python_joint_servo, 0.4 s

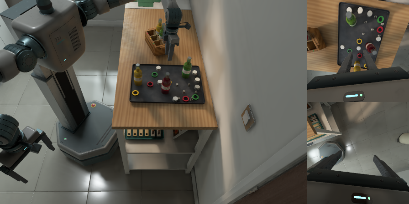R joints 6 102 6 113 105 -96 24, 415 -551 1151, 0 0 -100, 0 -100 0, 128. L joints 105 50 -98 106 -80 91 98, 581 288 1099, -1 0 -100, 68 -73 -1, 42. Torso joints 762. Base. Camera 903 -629 1941, -24 54 -80, 89 45 4
right.servo_j([0.100, 1.772, 0.098, 1.980, 1.834, -1.670, 0.422])
right.gripper.move(0.128)
left.servo_j([1.829, 0.873, -1.710, 1.850, -1.394, 1.587, 1.716])
left.gripper.move(0.042)
torso.move(0.762)
base.move(0.000, 0.000, 0.000)

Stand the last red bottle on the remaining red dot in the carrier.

right.servo_j([0.105, 1.770, 0.096, 1.982, 1.834, -1.673, 0.424])
left.servo_j([1.773, 0.695, -1.720, 1.751, -1.422, 1.522, 1.790])
